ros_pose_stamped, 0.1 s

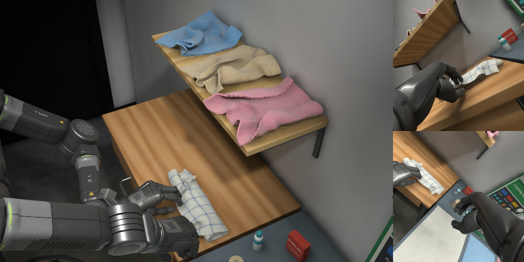R 383 -395 969, 0 0 -100, 98 18 0, 20, tips 15 29 124, 24 64 125, 6 65 125, -10 40 66, -21 39 60. L 477 -167 807, 73 0 -68, -68 0 -73, 17, tips 15 -31 124, 23 -62 125, 6 -63 125, -10 -40 66, -22 -39 58. Base. Camera 207 -861 1771, 32 66 -68, 89 -45 -1
right_pose: {position: {x: 0.3832, y: -0.3951, z: 0.9687}, orientation: {x: 0.640, y: 0.769, z: 0.003, w: 0.001}}
right_gripper: {position: 0.0203}
right_thumb: {thumb_x: 0.0154, thumb_y: 0.0290, thumb_z: 0.1245}
right_index: {index_x: 0.0239, index_y: 0.0640, index_z: 0.1252}
right_middle: {middle_x: 0.0064, middle_y: 0.0646, middle_z: 0.1248}
right_ring: {ring_x: -0.0098, ring_y: 0.0401, ring_z: 0.0658}
right_little: {little_x: -0.0214, little_y: 0.0387, little_z: 0.0598}
left_pose: {position: {x: 0.4775, y: -0.1665, z: 0.8074}, orientation: {x: -0.650, y: 0.648, z: -0.280, w: 0.281}}
left_gripper: {position: 0.0166}
left_thumb: {thumb_x: 0.0153, thumb_y: -0.0311, thumb_z: 0.1242}
left_index: {index_x: 0.0234, index_y: -0.0624, index_z: 0.1248}
left_middle: {middle_x: 0.0062, middle_y: -0.0630, middle_z: 0.1251}
left_ring: {ring_x: -0.0099, ring_y: -0.0400, ring_z: 0.0657}
left_little: {little_x: -0.0217, little_y: -0.0394, little_z: 0.0577}
base: {forward: 0.0000, left: 0.0000, turn_left: 0.000}

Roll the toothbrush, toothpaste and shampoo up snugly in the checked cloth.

right_pose: {position: {x: 0.3831, y: -0.3951, z: 0.9684}, orientation: {x: 0.640, y: 0.769, z: 0.002, w: 0.000}}
right_thumb: {thumb_x: 0.0154, thumb_y: 0.0295, thumb_z: 0.1245}
right_index: {index_x: 0.0239, index_y: 0.0635, index_z: 0.1252}
right_middle: {middle_x: 0.0063, middle_y: 0.0642, middle_z: 0.1248}
right_ring: {ring_x: -0.0098, ring_y: 0.0393, ring_z: 0.0652}
right_little: {little_x: -0.0211, little_y: 0.0388, little_z: 0.0595}
left_pose: {position: {x: 0.4713, y: -0.1665, z: 0.8091}, orientation: {x: -0.653, y: 0.653, z: -0.270, w: 0.273}}
left_gripper: {position: 0.0164}
left_thumb: {thumb_x: 0.0154, thumb_y: -0.0310, thumb_z: 0.1239}
left_index: {index_x: 0.0237, index_y: -0.0632, index_z: 0.1247}
left_middle: {middle_x: 0.0061, middle_y: -0.0631, middle_z: 0.1251}
left_ring: {ring_x: -0.0099, ring_y: -0.0400, ring_z: 0.0656}
left_little: {little_x: -0.0207, little_y: -0.0394, little_z: 0.0597}
base: {forward: -0.0001, left: 0.0000, turn_left: 0.000}
